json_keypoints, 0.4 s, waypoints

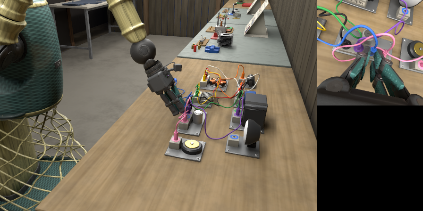R 743 -261 61, 55 -12 -83, -22 -97 0, 12. Base. Camera 755 -1140 501, -8 89 -44, 100 10 0
{"arm": {"points": [677.2, -245.8, 160.5, 746.5, -245.1, 61.3, 739.4, -275.9, 61.1]}, "base": [0.0, 0.0, 0.000]}

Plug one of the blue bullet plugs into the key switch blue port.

{"arm": {"points": [683.3, -246.5, 155.9, 751.7, -251.3, 56.9, 747.1, -270.9, 56.8]}}
